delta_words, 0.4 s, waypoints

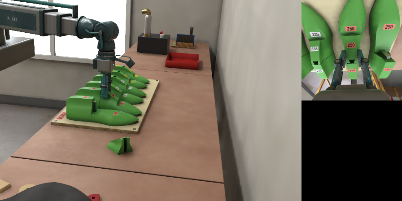R -147 409 1221, 0 100 0, -15 0 -99, 30. Camera 493, 2 33 94, 100 -5 0

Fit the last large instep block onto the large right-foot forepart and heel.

R down 2 open 21
